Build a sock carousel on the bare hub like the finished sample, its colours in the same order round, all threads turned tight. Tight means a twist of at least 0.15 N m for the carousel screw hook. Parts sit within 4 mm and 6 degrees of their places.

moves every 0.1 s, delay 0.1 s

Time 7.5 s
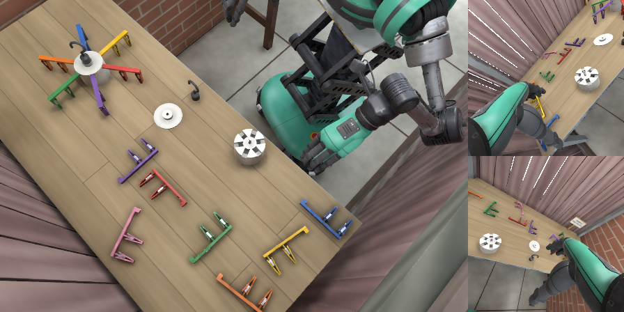C570 R509669403500600500411500454096t515488623i521606624m504606625r487607622l472604602e502642492 L553701329500600500589500545096t515512623i521394624m504394625r487393622l472396602e634712346

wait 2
Li501500500r500511501l500502501
Li502500500m501500500r500542494l502524507
Lm502500500r502564467l506554496
Li502500500r503552448l507562468
Lr502525456l504539454
Ll502512462
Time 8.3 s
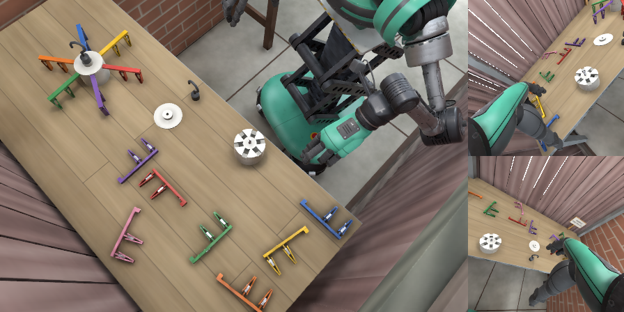C570 R509669403500600500411500454096t515488623i521606624m504606625r487607622l472604602e502642492 L553701329500600500589500545096t515512623i523395624m506394625r489457592l477449599e634712346

Lr500500495
Lr500499495l501499494
Lr500500498l500500498
Ri501500500r500489501l500498501 Lr500500498l500500499
Ri502500500m501500500r500458494l502476507 Lr500500498
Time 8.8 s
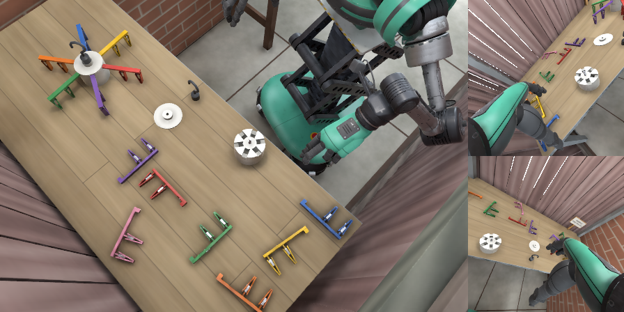C570 R509669403500600500411500454096t515488623i521606624m504606625r487607622l472604602e502642492 L553701329500600500589500545096t515512623i524395624m506394625r490460568l479461560e634712346

Rm502500500r502436467l506446496 Lr500500498
Rm502500500r503448447l507438468
Ri501500500r502475456l504461454
Rl502488462
Lr500499500
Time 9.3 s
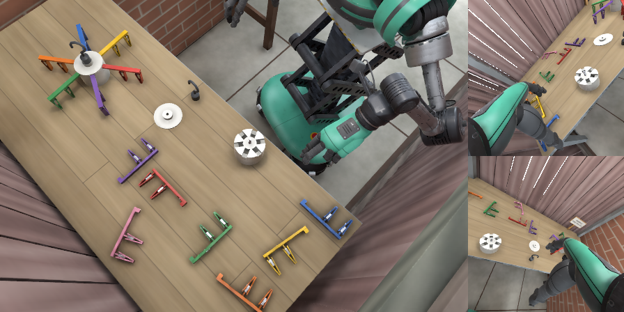C570 R509669403500600500411500454096t515488623i523606624m506606625r490539575l478538577e502642492 L553701329500600500589500545096t515512623i524395624m506394625r490460566l479461560e634712346

Rr500501495l501501494
R501496500l500500498 L500496500
R501488501e502492500 L501488501e500490501
R502479501e504483501 L501479501e502481502
R502473501499500501500e506476502 L502472500499500501500e503473502
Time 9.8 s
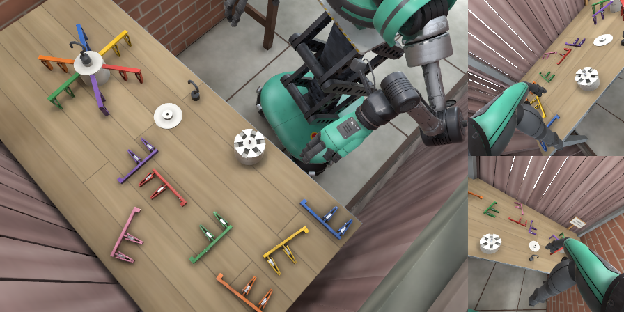C570 R509667403500600501411500454096t515488623i524605624m506606625r490540567l479539560e502641492 L553699329500600501589500545096t515512623i524395624m506394625r490460566l479461560e633710346

R501474501e506477502 L501474501e503473500
R499477501500500500500e505480501 L500477501500500500500e502475500
R498481499e503481501 L499481499e502478501
R498488499e502484501 L498488499e503482504
R498496499e500491501 Le502491504
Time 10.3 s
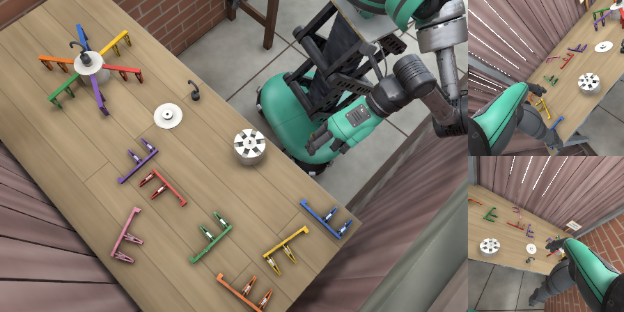C570 R510654403499600500411499454096t515488623i524605624m506606625r490540566l478539560e505629493 L553686329499600500589501545096t515512623i524395624m506394625r490460566l479461560e635697346

L500500500
R500501500500500499500
hold
hold
L481506514500505499500
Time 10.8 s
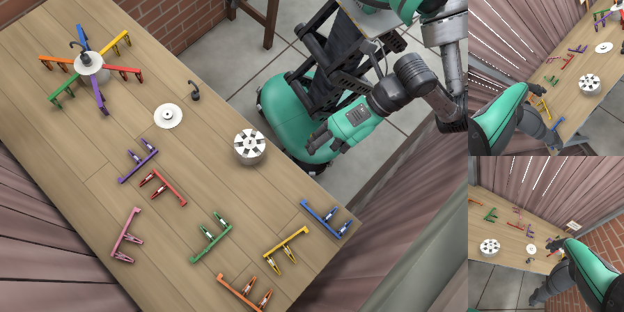C570 R509654403500600500411500454096t515488623i524605624m506606625r490540566l478539560e505627493 L553685329499600500589501545096t515512623i524395624m506394625r490460566l479461560e635695348

L463513528500509499500
L453516535500511500500e477495493
L452517535500512501500e470503496
L452517535500512501500e463507499
L453517535500512501500e460510503
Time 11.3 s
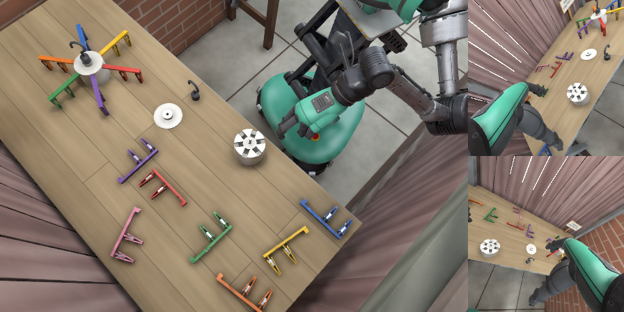C570 R509653403500600500411500454096t515488623i524605624m506606625r490540566l478539560e505627493 L536692342501600500595499531096t515512623i524395624m506394625r490460566l479461560e627693345

L453516535500512501500
L456515533500512501500
R500500501 L471510522
L488503510500503501500
hold
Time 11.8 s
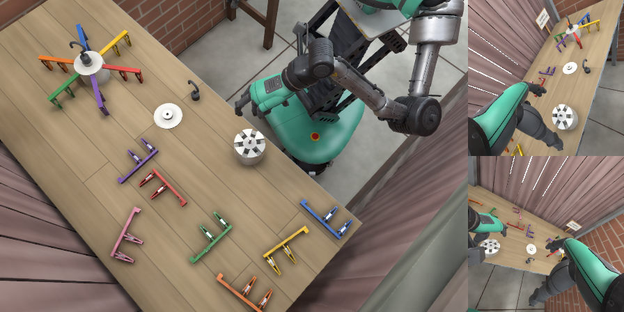C570 R509653403500600500411500454096t515488623i524605624m506606625r490540566l478539560e505627493 L514699358501600500599499513096t515512623i524395624m506394625r490460566l479461560e608697347

L501499500
hold
hold
B502499502
B506496509
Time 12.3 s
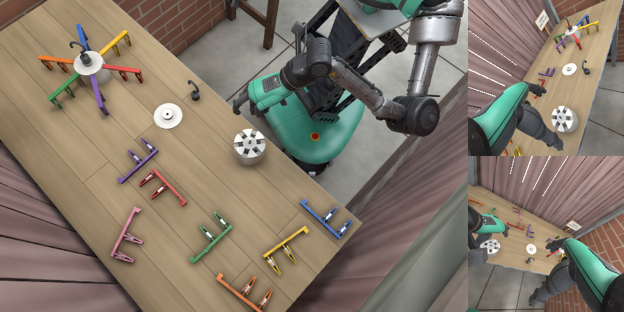C570 R509653403500600500411500454096t515488623i524605624m506606625r490540566l478539560e505627493 L514699358500600500599500512096t515512623i524395624m506394625r490460566l479461560e607697348

B512491518
B519486528
B526481536
B532478544
B536475550
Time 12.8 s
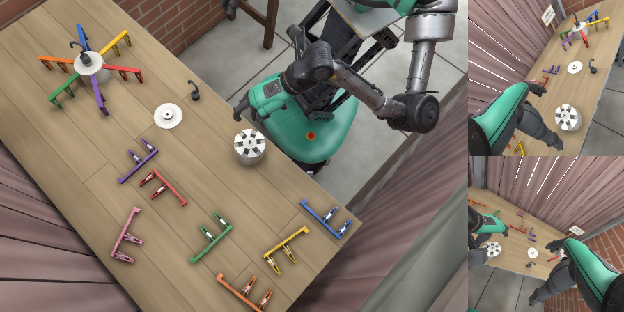C570 R506653398500600500415500448096t515488623i524605624m506606625r490540566l478539560e493627487 L513699353500600500598500520096t515512623i524395624m506394625r490460566l479461560e607697350

B540473555
B542472558
B542472559
B541472558
B540473555
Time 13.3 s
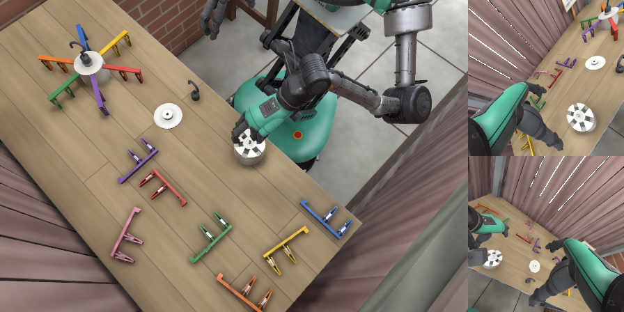C570 R495653382500600500427500432096t515488623i524605624m506606625r490540566l478539560e466627468 L511699340500600500592500538096t515512623i524395624m506394625r490460566l479461560e604697355

B537475551
B532478545
B526481537
B520486528
R503499502500500501500 B514490519
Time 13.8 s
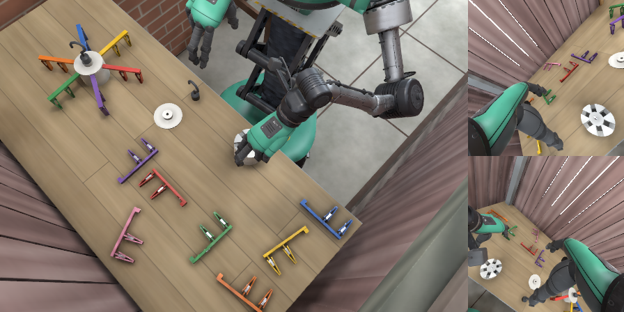C570 R488654367500600500439501420096t515488623i524605624m506606625r490540566l478539560e446627447 L512700328500600500584500554096t515512623i524395624m506394625r490460566l479461560e601697360

B507495510
hold
hold
hold
hold
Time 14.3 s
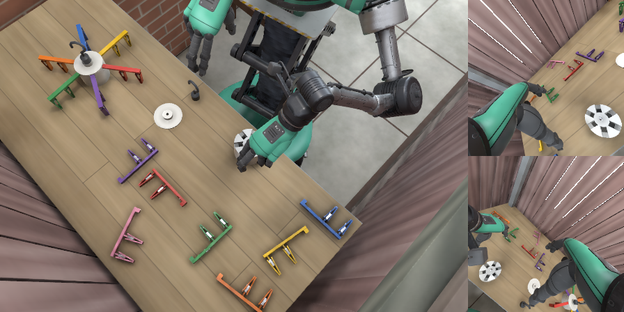C570 R488653364500600500442500418096t515488623i524605624m506606625r490540566l478539560e442627442 L513699326500600500582500557096t515512623i524395624m506394625r490460566l479461560e601697360

R498500499
hold
hold
hold
hold
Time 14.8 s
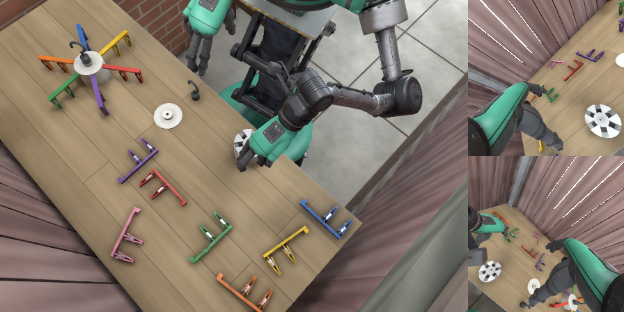C570 R488653364500600500442500418096t515488623i524605624m506606625r490540566l478539560e442627442 L513700326500600500582500557096t515512623i524395624m506394625r490460566l479461560e601697360

R502501500500500498500
R506503500500500494500
R512506500500500488500e495505502
R518507501500501482500e493507503
R524508502500502476500e492509503
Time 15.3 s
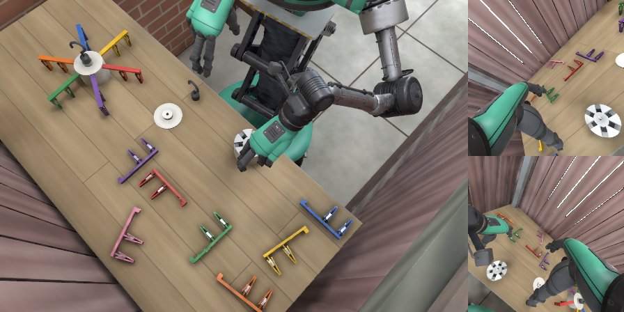C570 R491655364508600500442505418096t515488623i524605624m506606625r490540566l478539560e441628442 L513699326500600500582500557096t515512623i524395624m506394625r490460566l479461560e601697360

R530506504501503471500e490513503
R535502505503504465500e488516504
R538496507505506459500e487518505
R539488509508509453500e486519507
R538477511512512448500e485521509
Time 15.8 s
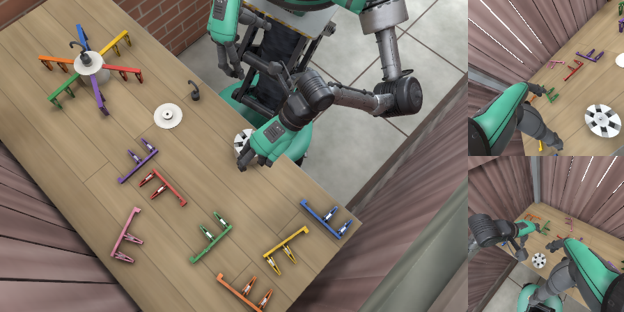C570 R509656366559580501449538423096t515488623i524605624m506606625r490540566l478539560e436635444 L513699326500600500582500557096t515512623i524395624m506394625r490460566l479461560e601697360

R532466510517514444500e484523511
R523456508522515440500e483528511
R510447504527517437500e484529514
R494443499532518435500e485531515
R475441492537517432500e486529518
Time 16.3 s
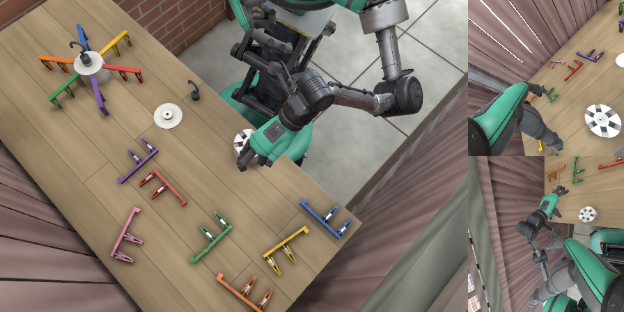C570 R525635369599494489500588453096t515488623i524605624m506606625r490540566l478539560e429647449 L513700326500600500582500557096t515512623i524395624m506394625r490460566l479461560e601697361

R457448486542515430500e486531521
R440458480545513429500e488530522
R425474475546512428500
R414490473545512428500
R405508474541513430500
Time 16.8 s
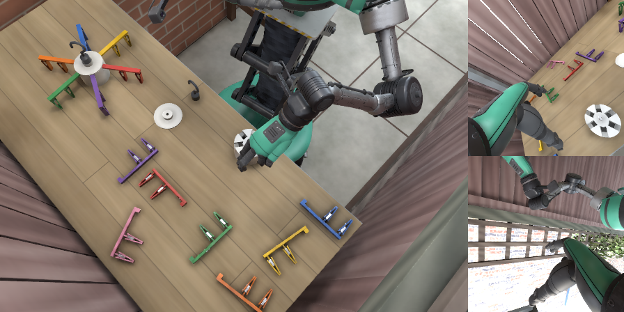C570 R499608359531434432590544498096t515488623i524605624m506606625r490540566l478539560e422661460 L513699326500600500582500557096t515512623i524395624m506394625r490460566l479461560e601697360

R402525478537515434500
R402540485535517438500e496524527
R409554495533519442500e498522526
R419566504533519446500e499520525
R431572514532519451500e500517524
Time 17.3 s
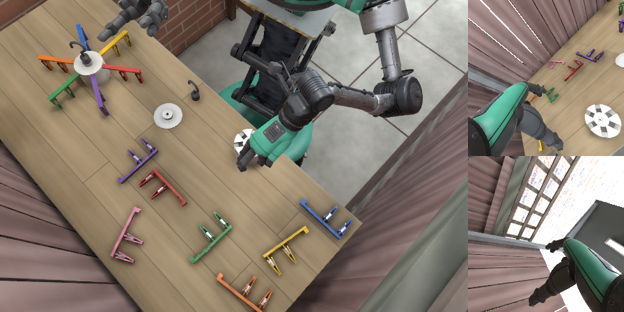C570 R447626349460502408575443466096t515488623i524605624m506606625r490540566l478539560e420672473 L513699326500600500582500557096t515512623i524395624m506394625r490460566l479461560e601697360

R444574523532519456500e500514525
R455571532531518462500e501510523
R465566538530516468500e502508521
R474558542528513474500e502506519
R482550543527510479500e502504517
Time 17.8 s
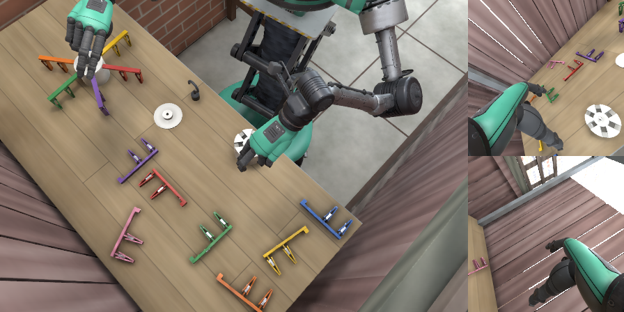C570 R420666363465575444508443418096t515488623i524605624m506606625r490540566l478539560e420679486 L513699326500600500582500557096t515512623i524395624m506394625r490460566l479461560e601697360

R488542543525508482500e502503515
R493533541523506484500e502503513
R497527537520504486500e501502510
R500521533517502489500e501501509
R501515527514501492500e501500507
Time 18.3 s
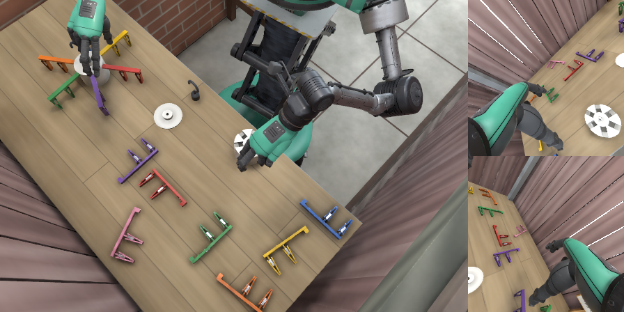C570 R415687386489598483484482403096t515488623i524605624m506606625r490540566l478539560e421681494 L513699326500600500582500557096t515512623i524395624m506394625r490460566l479461560e601697361

R501509521510500494500e501500505
R501506515507500495500
R501504508504500497500
R500501503502500499500
hold
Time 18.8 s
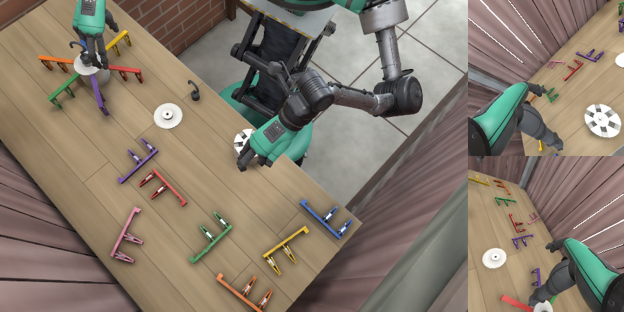C570 R416692397500600499482499402096t515488623i524605624m506606625r490540566l478539560e421681497 L513699326500600500582500557096t515512623i524395624m506394625r490460566l479461560e601697360

hold
L496518519500499500500
L492536538500497500500
L490546548500497500500
L490545545500497500500
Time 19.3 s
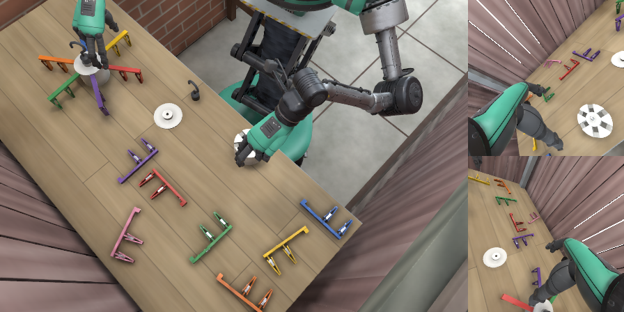C570 R416692397500600500482500402096t515488623i524605624m506606625r490540566l478539560e421681497 L511707334500600500581500558096t515512623i524395624m506394625r490460566l479461560e603701363

L493546535500498500500
L495543523500498500500
L498528511
hold
hold
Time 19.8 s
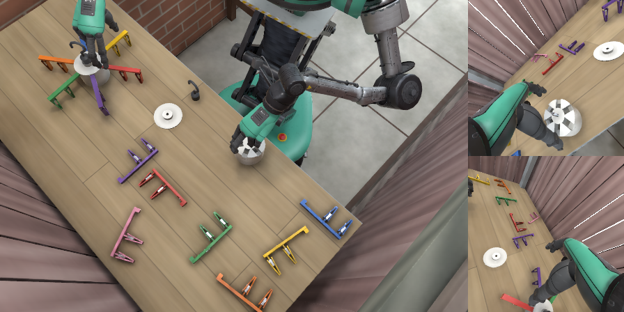C570 R416692397500600500482500402096t515488623i524605624m506606625r490540566l478539560e421681497 L508728349500600500579500561096t515512623i524395624m506394625r490460566l479461560e607709372

hold
hold
L500514500
L499527500
L500529500
L500520500
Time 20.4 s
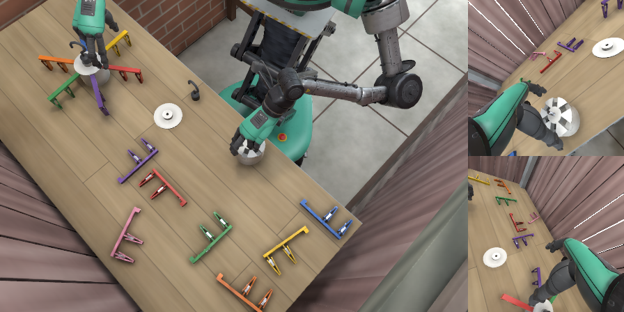C570 R416692397500600500482500402096t515488623i524605624m506606625r490540566l478539560e421681497 L508733349500600500579500561096t515512623i524395624m506394625r490460566l479461560e608710374

L500514500
L500511500
L500506500
hold
hold
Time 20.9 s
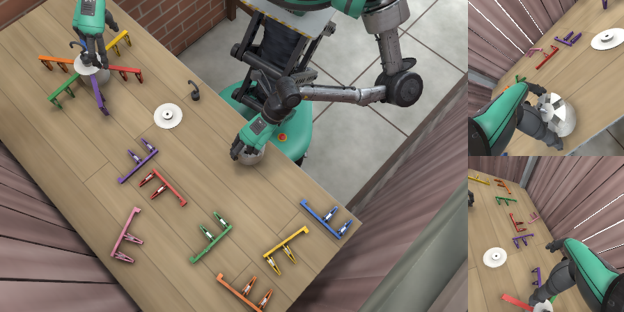C570 R416692397500600500482500402096t515488623i524605624m506606625r490540566l478539560e421681497 L508741349500600500579500561096t515512623i524395624m506394625r490460566l479461560e610711376

Lt500497501i500506501m500503500
Lt500492501i500508501m500508500
Lt500489501i500507501m500511500
Lt500494500i500505500m500505500
Lt500501500i499500500
Lt500488502i499506501m500505500r500500498l500500499
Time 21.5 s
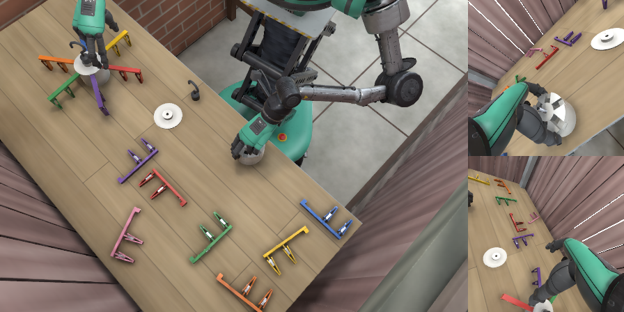C570 R416692397500600500482500402096t515488623i524605624m506606625r490540566l478539560e421681497 L508741349500600500579500562089t515505624i524402625m506401625r490460566l479461560e610711376

Lt500475502i499511502m500511500r500500497l501500497
Lt501465501i499516502m500516500
Li499517502r500500497
Li499518501m500517499r500500497l501500497
hold
Lr500500497
